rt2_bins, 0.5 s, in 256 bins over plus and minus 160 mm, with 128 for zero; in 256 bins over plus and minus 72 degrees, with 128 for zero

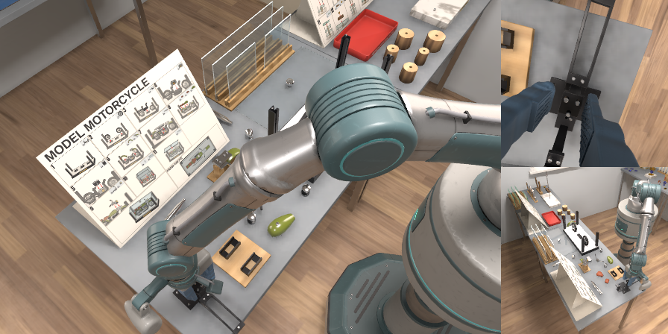R 466 482 825, 0 -1 -100, 5 100 -1, 36. Base. Camera 192 595 1706, 36 -42 -83, -78 -62 -2

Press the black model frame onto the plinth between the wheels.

0 128 125 124 128 128 128 153 128 128 128
